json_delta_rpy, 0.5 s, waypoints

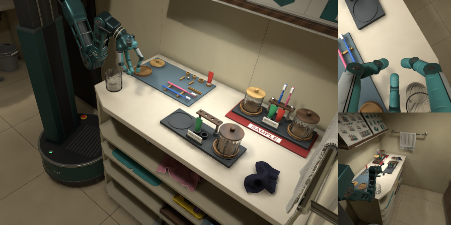R 496 -167 160, 39 -24 -89, -91 -21 -34, 28, tips 0 -22 152, 19 11 153, -19 11 152. Base. Camera 959 -1160 821, -21 75 -63, 94 33 8

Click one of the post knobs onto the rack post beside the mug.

{"arm": {"position": {"x": 115.0, "y": 161.3, "z": -9.6}, "rotation": {"roll": 8.8, "pitch": 12.1, "yaw": 21.8}, "thumb": {"thumb_x": 0.0, "thumb_y": -0.2, "thumb_z": 0.1}, "index": {"index_x": 0.2, "index_y": 0.2, "index_z": 0.1}, "middle": {"middle_x": 0.0, "middle_y": 0.7, "middle_z": 0.1}}, "base": {"forward": 0.2, "left": 0.0, "turn_left": 0.0}}
